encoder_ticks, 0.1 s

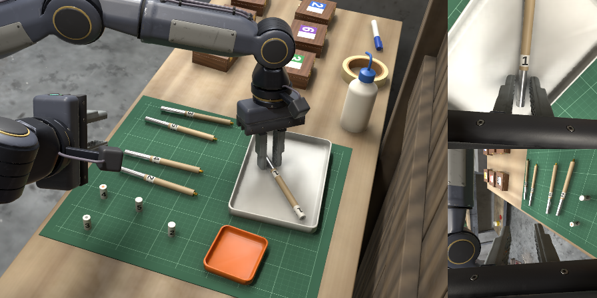R joints -31 33 -17 87 56 61 157, 489 86 205, 0 87 -50, 19 -49 -85, 30. L joints 5 64 -25 29 15 79 112, 695 322 18, 13 -16 -98, -78 -63 0, 19. Torso joints 443. Camera 810 -440 717, -19 72 -66, 95 31 6
1698,2424,1855,3042,2690,2743,3833,30,2101,2778,1760,2377,2214,2943,3320,19,443

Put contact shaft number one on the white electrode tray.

1698,2424,1855,3042,2690,2743,3833,30,2100,2780,1759,2376,2213,2945,3321,28,443
